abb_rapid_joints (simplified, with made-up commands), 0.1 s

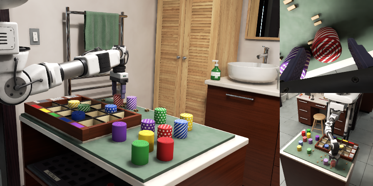R joints -2 97 -95 40 98 -92 52, 889 259 74, 0 0 -100, 18 98 0, 76. Torso joints 621. Base. Camera -63 -834 405, 70 69 -22, 71 -71 3
MoveAbsJ [-1.8,96.6,-94.9,40.0,98.1,-91.9,51.7], v10, fine, tool0;
g_MoveTo 76.5;
Set_torso [620.9];
Set_base [0.0,0.0,0.0];

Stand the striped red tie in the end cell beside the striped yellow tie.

MoveAbsJ [-1.8,96.5,-94.9,40.0,97.9,-91.7,51.7], v30, fine, tool0;
Set_base [-0.1,-0.2,0.0];
